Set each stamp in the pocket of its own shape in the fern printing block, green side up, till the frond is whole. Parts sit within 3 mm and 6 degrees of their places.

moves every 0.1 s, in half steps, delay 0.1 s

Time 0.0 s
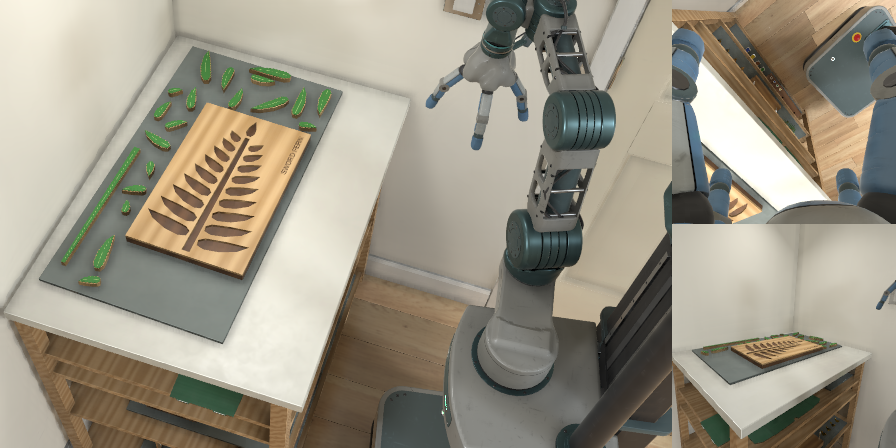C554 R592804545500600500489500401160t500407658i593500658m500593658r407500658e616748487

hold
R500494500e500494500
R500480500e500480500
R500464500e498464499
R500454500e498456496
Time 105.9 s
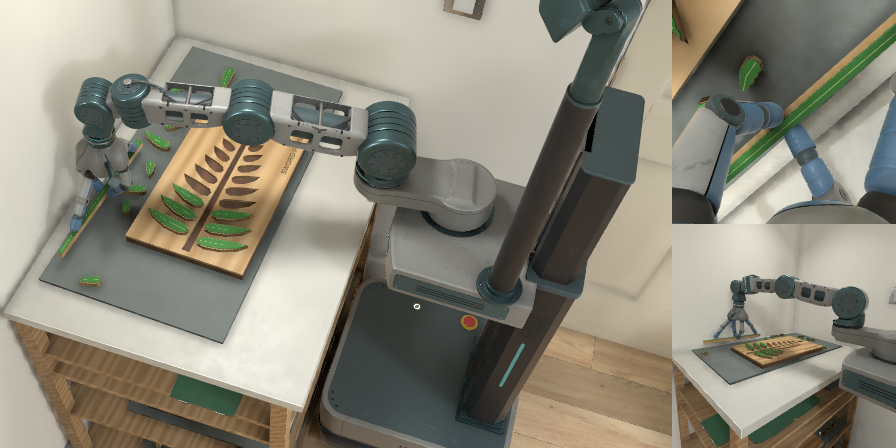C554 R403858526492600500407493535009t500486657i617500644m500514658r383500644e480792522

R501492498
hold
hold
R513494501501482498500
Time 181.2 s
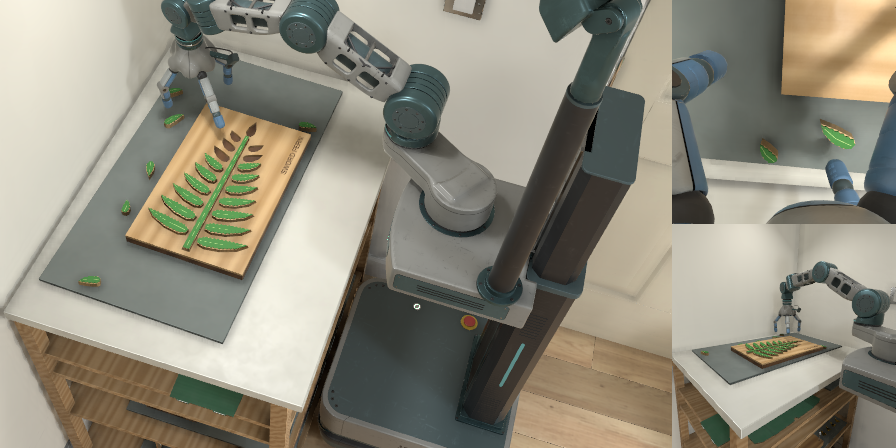C554 R445855596505600506409507459125t500429658i624500639m500573658r377500639e506772565

R482500480499590509500t500512500m500488500
R482500480498590508500t500512500m500488500
R482500480497590505500t500512500m500488500
R482500480497588505500t500512500m500488500
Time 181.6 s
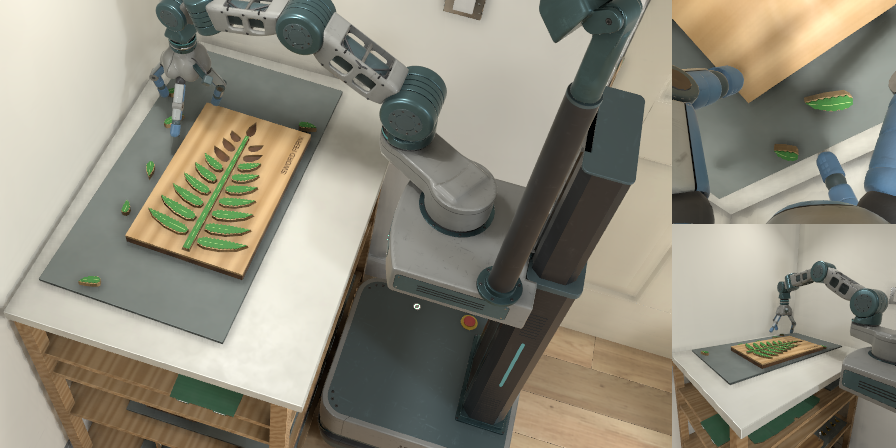C554 R440855592502600503403502524095t500444658i624500639m500558658r377500639e504772564

R482500480497586505500t500512500m500488500
R485502482497582505500t500512500m500488500
R488504486498564503500t500512500m500488500e496506500
R492502490499542502500t500512500m500487500
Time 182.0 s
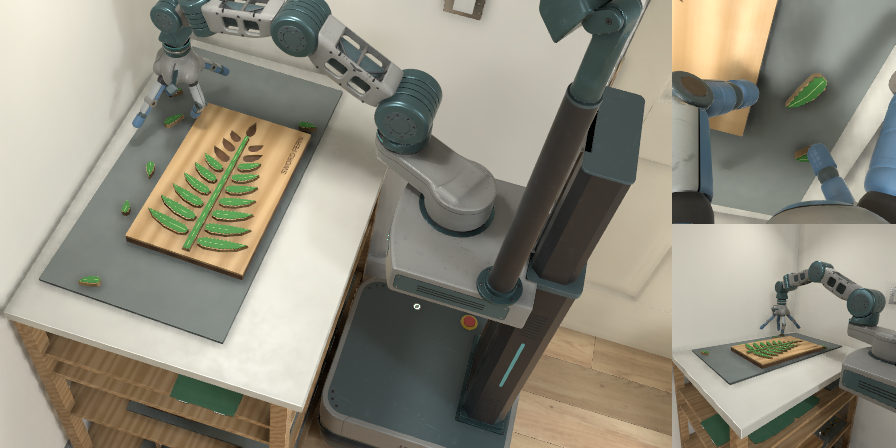C554 R436856587501600501438500579061t500462658i624500639m500542658r377500639e501772562

R496500495499522502500t500513500m500487500
R498500499t500513500m500487500
Rt500506500m500487500
Rt500505500m500494500
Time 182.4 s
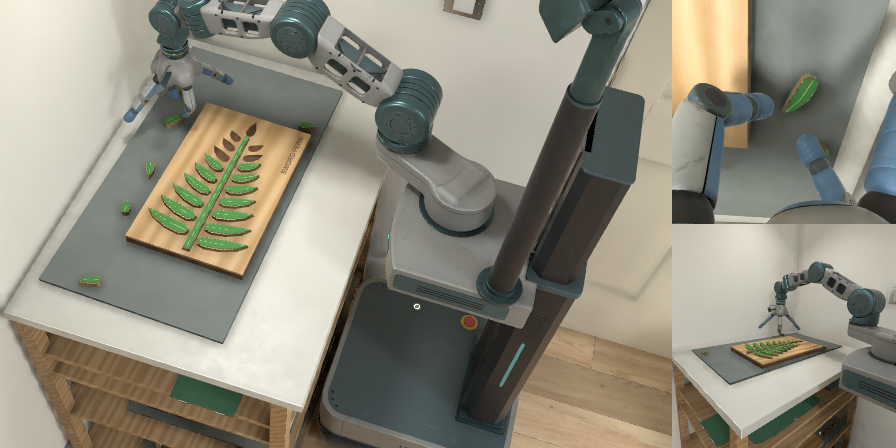C554 R436856587500600500446500584033t500476658i624500639m500528658r377500639e501773562

Rt500501499m500497499
R499502502500498500500t500506498i499500500m500493497r501500501
R492518505500490500500t500502499i500500499m500496499r499500500
R484536507500484500500t500504499i497500503m500493498r503500503
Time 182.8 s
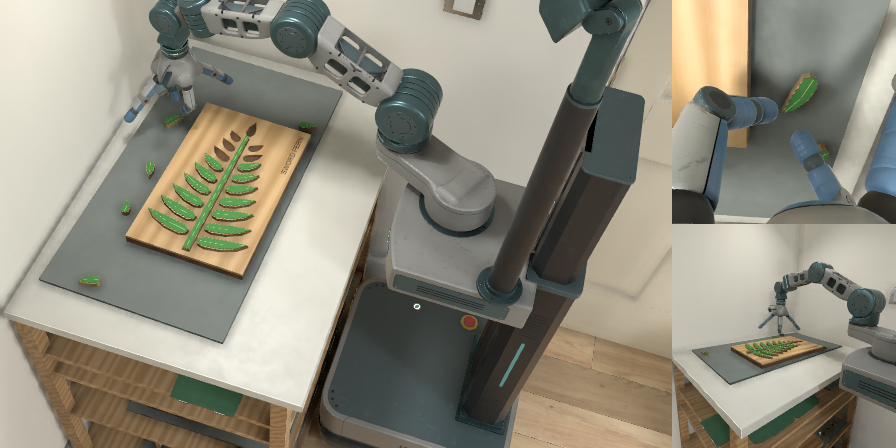C554 R436856587500600500445500584021t500481657i623500639m500521656r377500639e501773563

R486546503500488500500t500503499i495500504m500494498r507500506
R495542501500494500500t500498501i501500499m500502501r499500499
R502530501
R502518501m500505502
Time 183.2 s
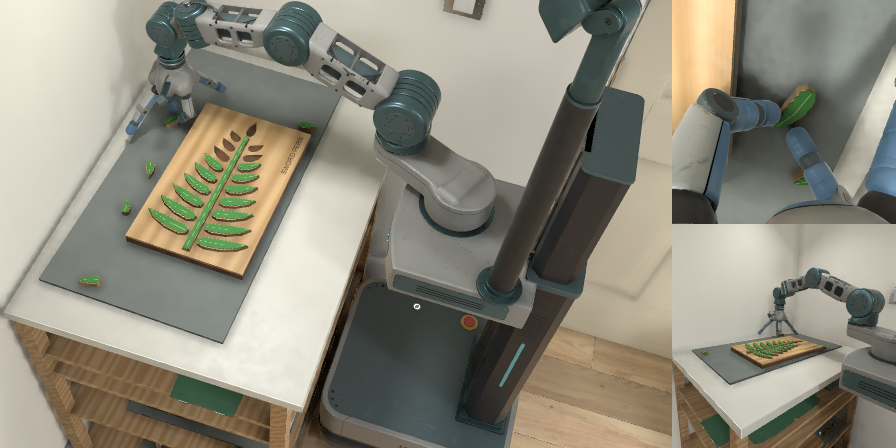C554 R434865588500600500439500579017t500481657i621500640m500518656r379500641e498779563

R500508500
hold
R500500500
Rt500504500m500496500
hold
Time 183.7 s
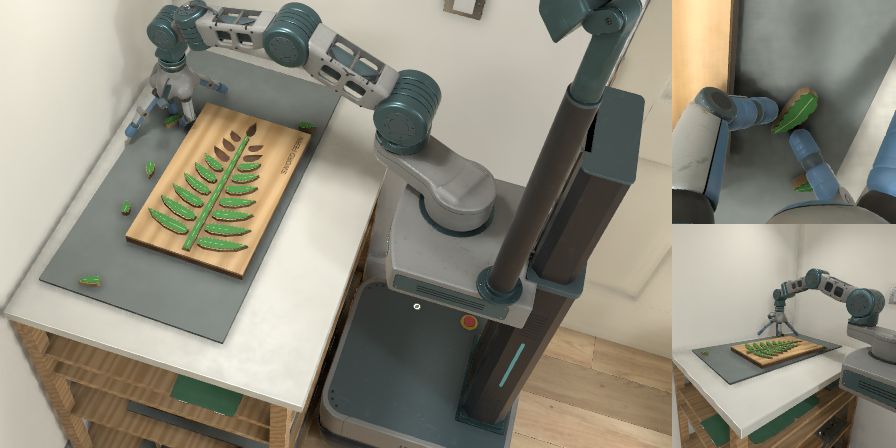C554 R434867588500600500439500579022t500480657i623500638m500521657r376500638e498780563

Rt500505500m500496500
Rt500505500m500496500
Rt500505500m500496500
Rt500505500m500496500
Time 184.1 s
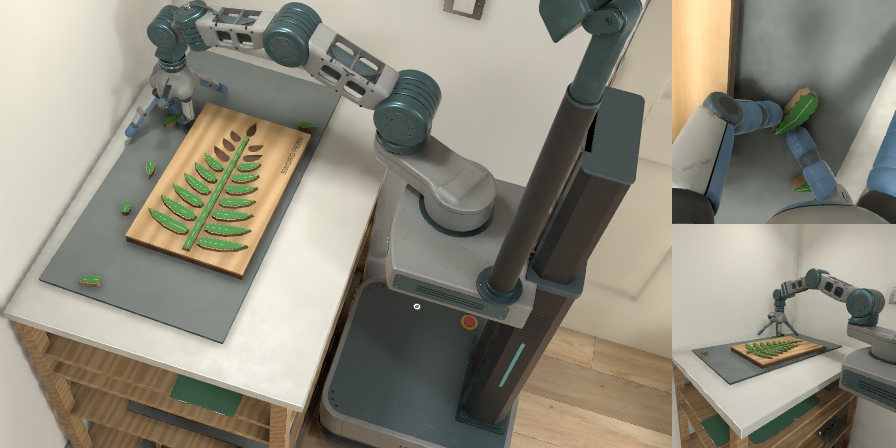C554 R434867588500600500439500579012t500485657i623500638m500516657r376500638e498780563

Rt500502499i500500501m500497499r501500501
Ri498500502m500496497r504500504
R500500500i495500504r505500505
R500492500i493500506m500497498
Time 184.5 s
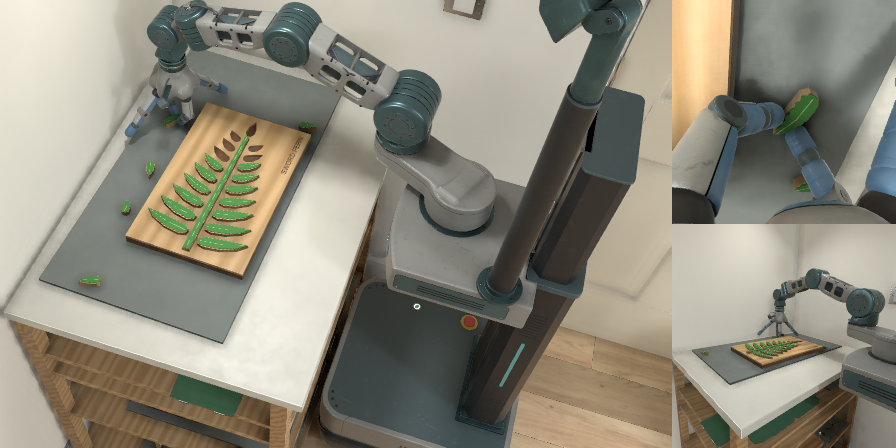C554 R434867588500600500439500579010t500487658i623500639m500515658r377500639e498780563

R500480500
R500466500i496500504
R500458500
R500456500
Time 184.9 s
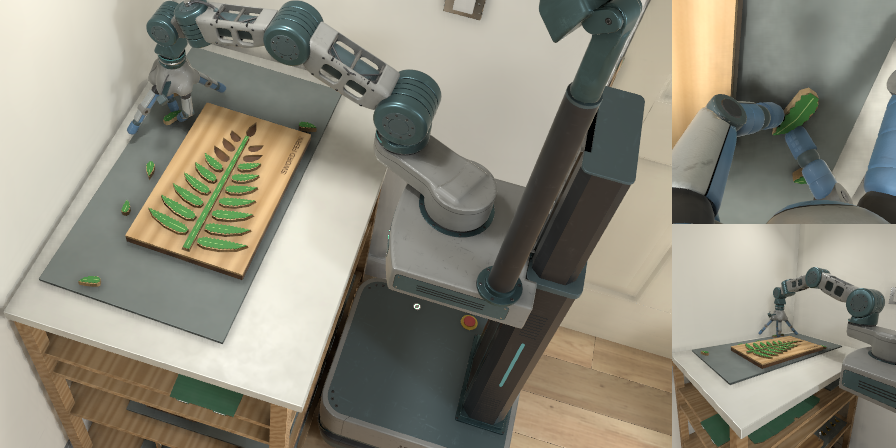C554 R434863588500600500439500579010t500486658i617500644m500515657r381500643e499778563

R500462500i502500499
R500476500
hold
hold
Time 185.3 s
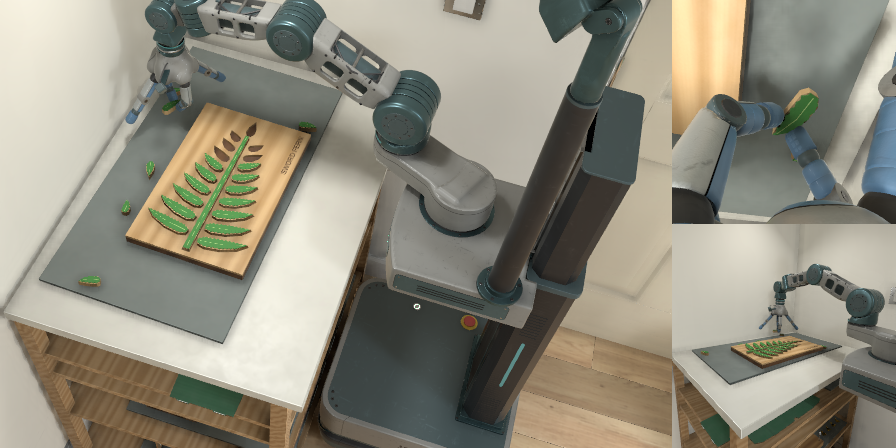C554 R434855588500600500439500579010t500486658i617500645m500515657r381500643e500775563

hold
R509498489500482500500
R521494477500462500500
R534492462498440499500
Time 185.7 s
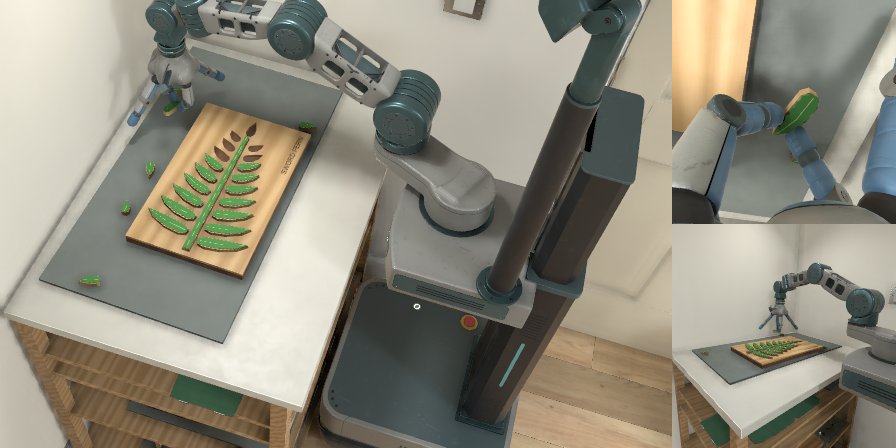C554 R435855586500600500432500573010t500486658i617500644m500515657r381500643e500774562

R544494454498422499500
R548498447499414497500e542464488
R551500447499414497500
R550500448498414499500
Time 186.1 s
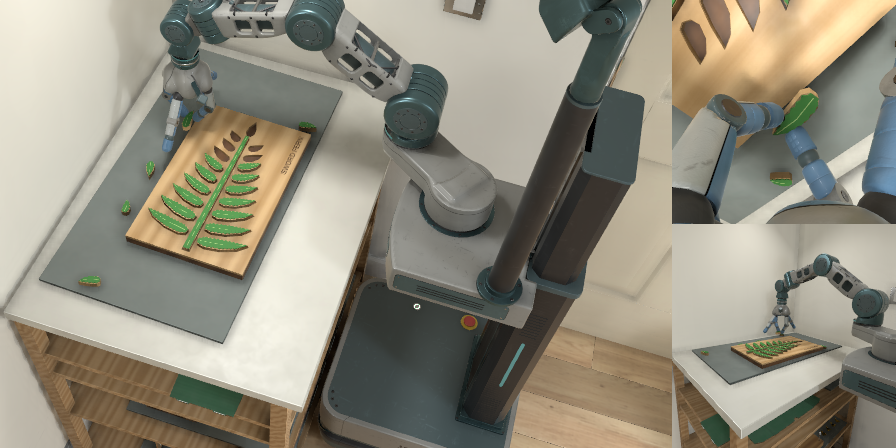C554 R444854576501600500403501526010t500486658i617500644m500515657r381500643e508765560

R548500447497414498500
R547502449498416496500
R542504453498422496500
R533506464498438499500
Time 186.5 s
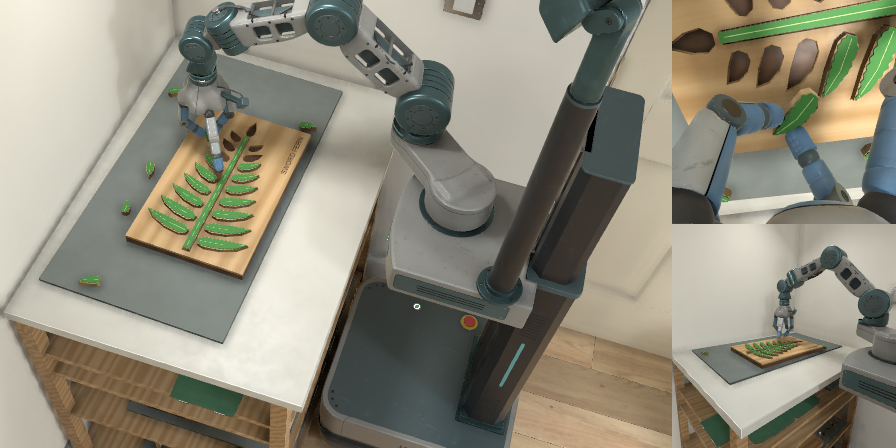C554 R454855566502600500407502464010t500486658i617500644m500515657r381500643e516758557

R524506475498458499500
R513504487498480499500
hold
hold
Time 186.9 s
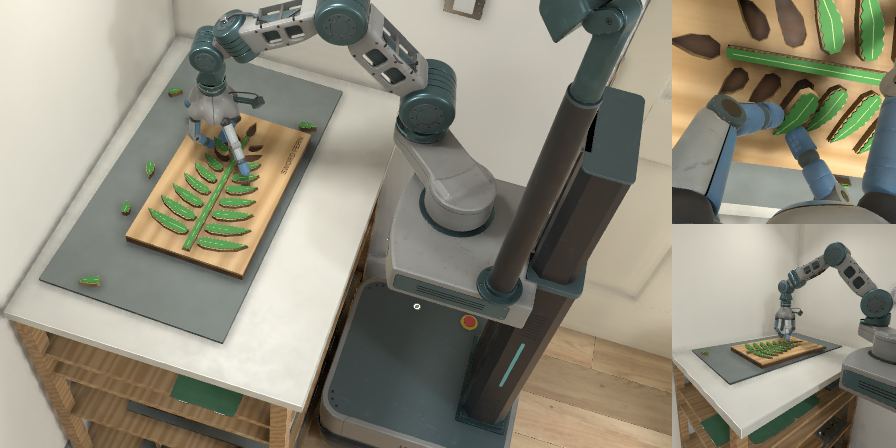C554 R459856561502600499419501441010t500486658i617500644m500515657r381500643e520756555

hold
R500512500499500497500
R500526500
R499526502
R499516502
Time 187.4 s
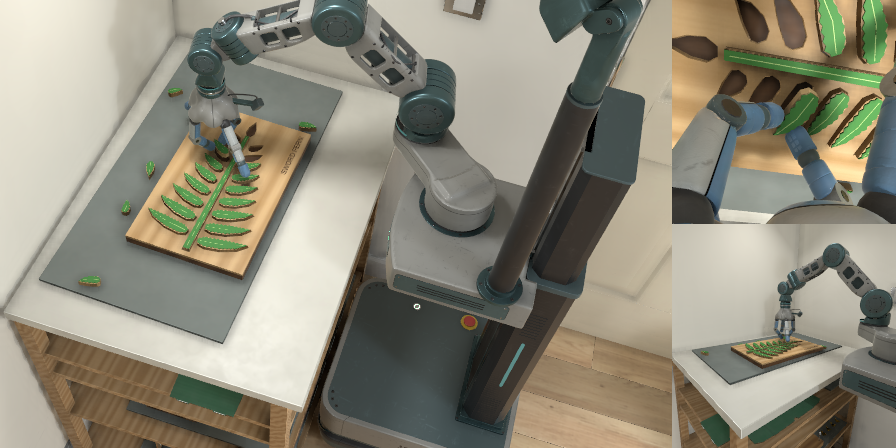C554 R459858561504600499419502441010t500486658i617500644m500515657r381500643e518757555

R500508500
R500506500
Rt500503498m500498499
Rt500502499m500499500
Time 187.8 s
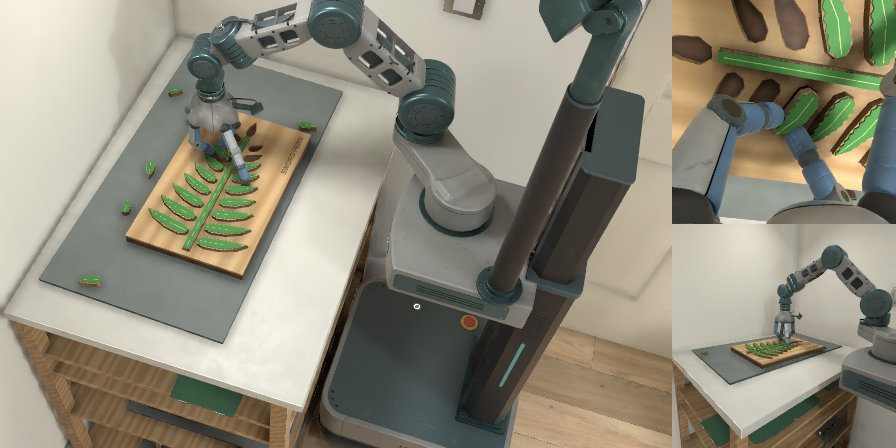C554 R458861561504600499419502441010t500486658i617500644m500515657r381500643e517758555

Rt500501500m500499500
R502500501t500498501m500501500
Rt500497500m500503500
hold
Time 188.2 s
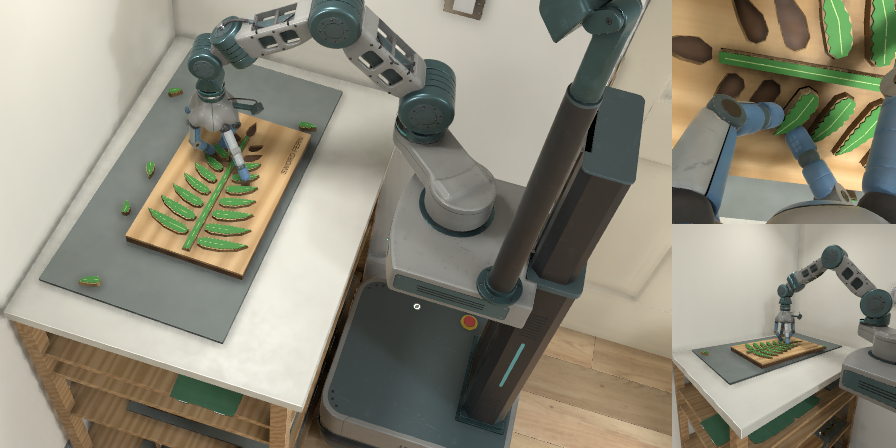C554 R459861561503600499419502441011t500486658i618500644m500516657r381500643e518758555

hold
hold
R500488500
R503478502t500493500i501500499m500507500r499500499
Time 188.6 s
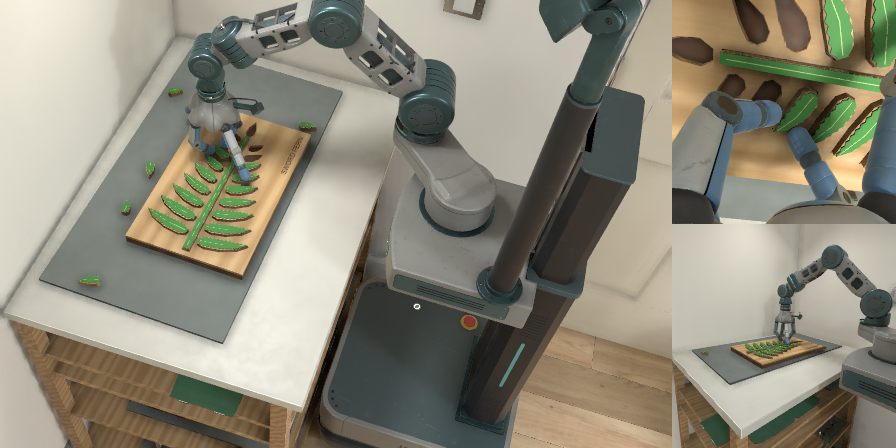C554 R459861561503600499419502441015t500484657i618500644m500518657r381500643e518758555

R520472510t500481500i504500497m500519500r497500497
R542474523500498500500t500475500i505500496m500529500r496500496
R571474538503498499500t500466500i505500496m500536500
R594476550504498498500t500466501m500538500r497500497
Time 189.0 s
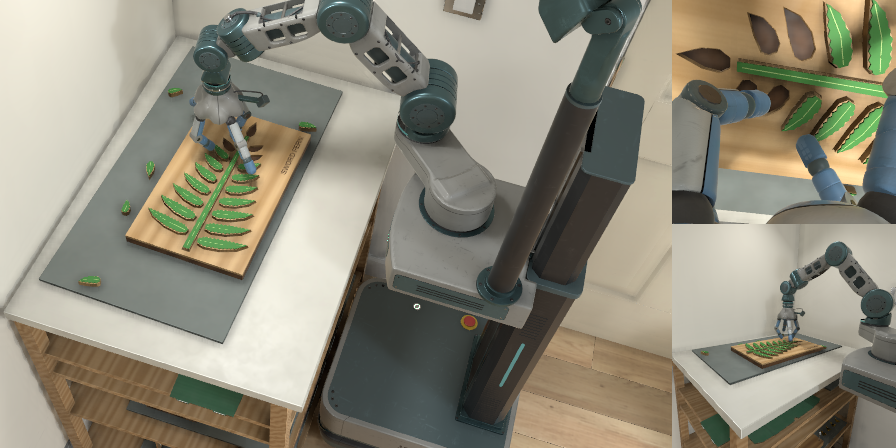C554 R463856563503600499420502441050t500466658i620500641m500535657r379500641e523755556

R605482554502498497500t500462500i502500498m500539500
R609490556502498497500t500465499m500531500
R607494558505498496500m500520500
R609496556505498496500t500489499m500512499
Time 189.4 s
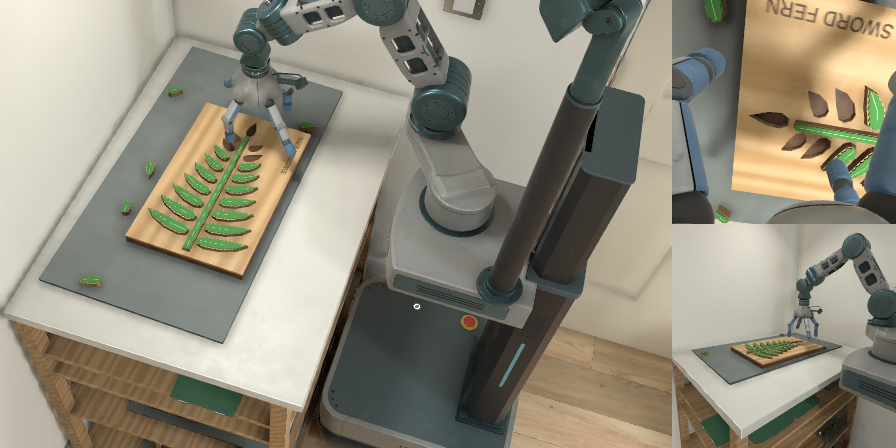C554 R484852575504600501421504439143t500418659i623500639m500581658r376500638e540747560

R609496556503498495500e578484517
R606496557502498497500e578488517
R602504555502498497500
R594514550502498497500
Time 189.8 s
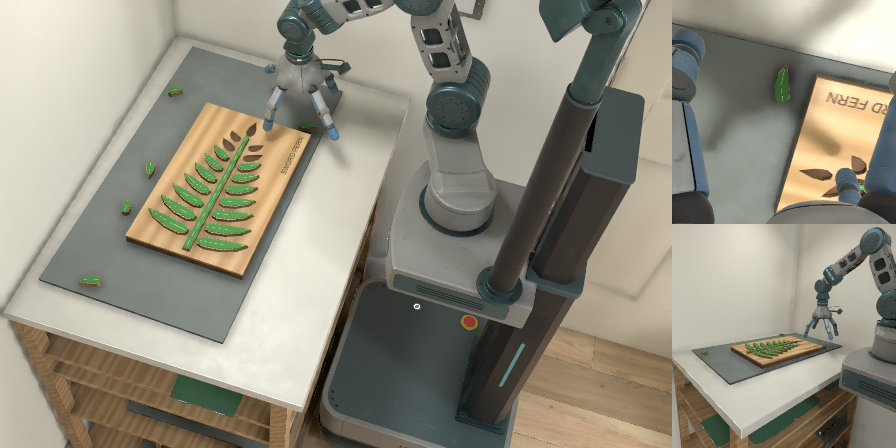C554 R507851587506600504422507438160t500407658i624500638m500592657r376500638e557743564

R572518539502500497500
R550516526504500498500
R523508512
hold
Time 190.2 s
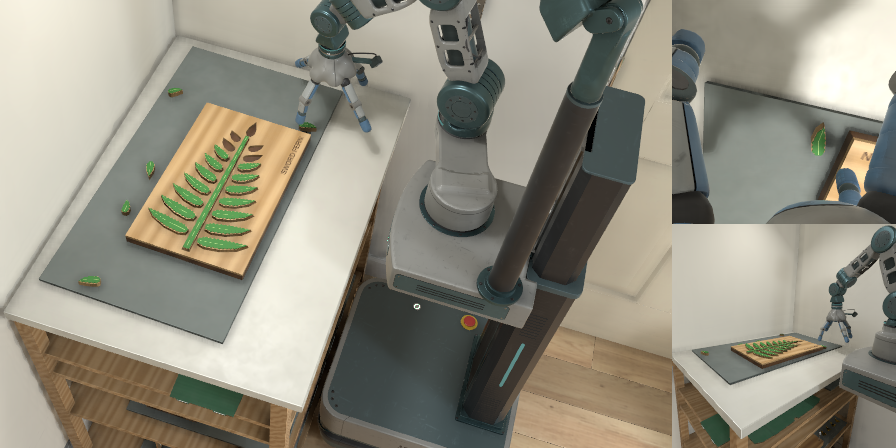C554 R523855595507600506423509438160t500407658i624500638m500593657r376500638e566742566

R500500500
hold
R500502500
R498512499
R498524499
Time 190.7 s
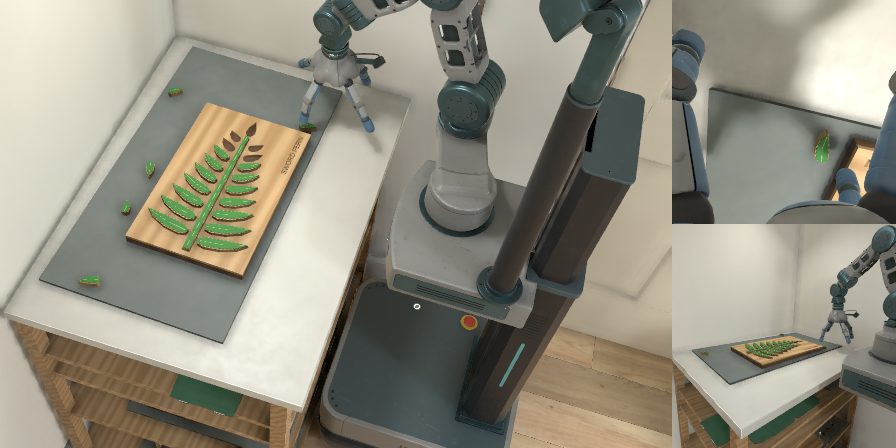C554 R524855596508599507423510438160t500407658i624500638m500593657r376500638e566742566

R500534500
R502538501
R500532500
R500524500
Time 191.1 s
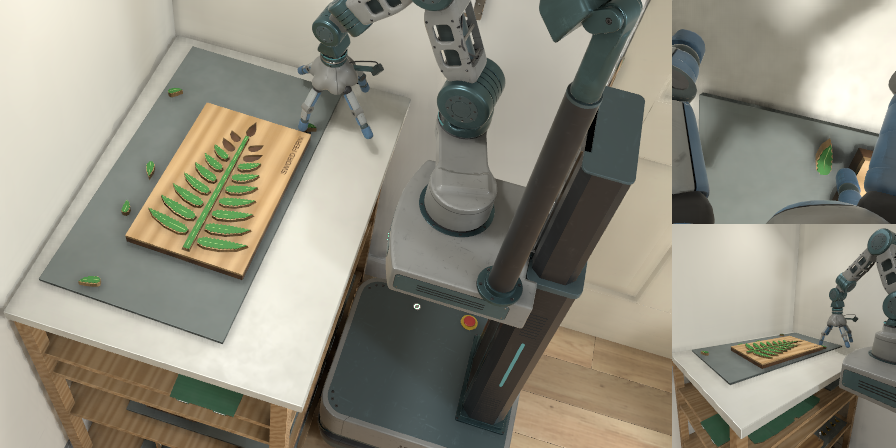C554 R524862596508599507423510438160t500407658i624500638m500593657r376500638e561744568

R505512508
R509504517
R511500521
R509500520
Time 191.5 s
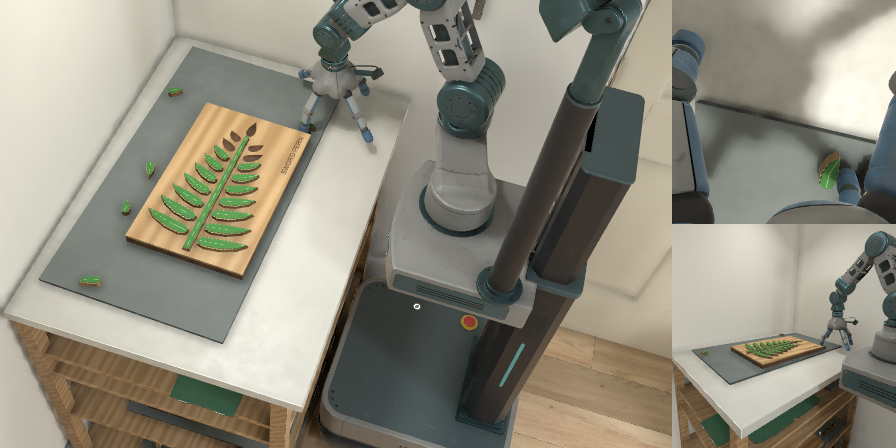C554 R525865597508599507422510438160t500407658i624500638m500593657r376500638e560745570

R505498510
R501494503
R499482497
R499472497
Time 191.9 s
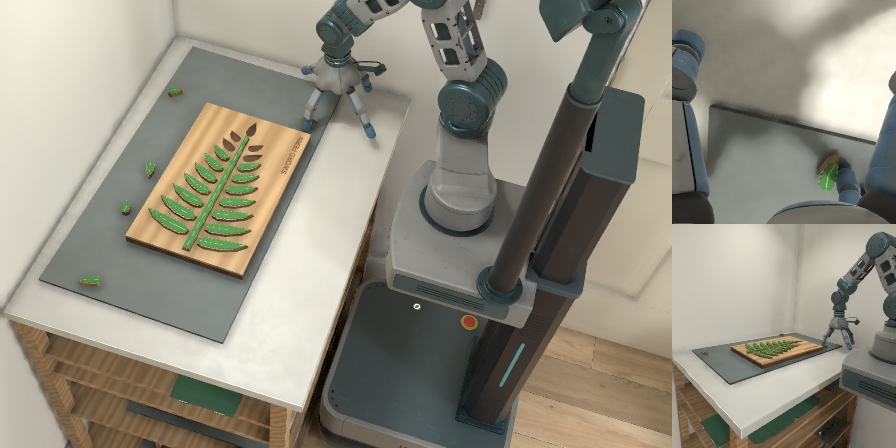C554 R526864600508599506422510438160t500407658i624500638m500593657r376500638e561745570

R498462499
R498458499500504500500t500506500m500494500
R496470495499518502500t500512500m500488500
R494488491501536503500t500511500m500488500
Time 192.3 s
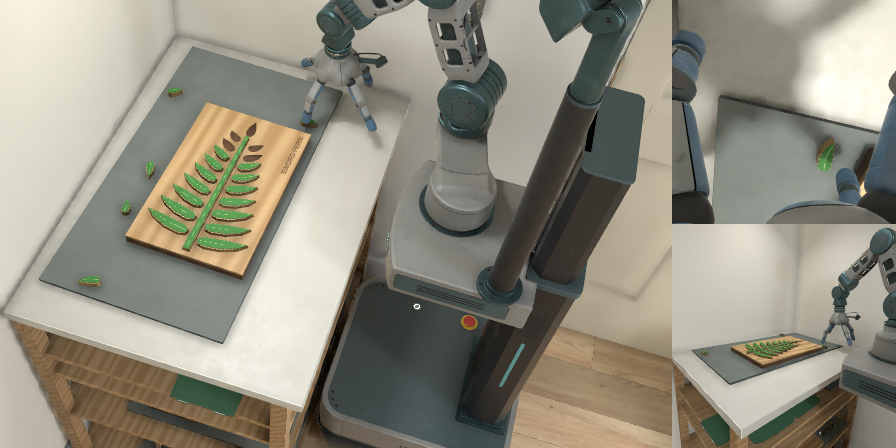C554 R526857599508599507422510438160t500409658i624500638m500591658r376500638e565742568

R488498488502560504500t500511500m500489500
R485498482503578507500t500511500m500489500
R485498479503586507500t500510500m500489500
R484500481503588507500t500510500m500489500e498500496
